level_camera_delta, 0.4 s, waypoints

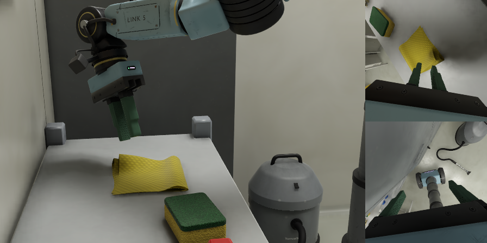R 204 21 1331, 0 100 0, 61 0 79, 110. L -102 285 861, 26 90 -36, -65 43 63, 25. Camera 1314, 0 29 96, 100 1 0

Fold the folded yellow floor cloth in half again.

R500500500 L498504502489530487500
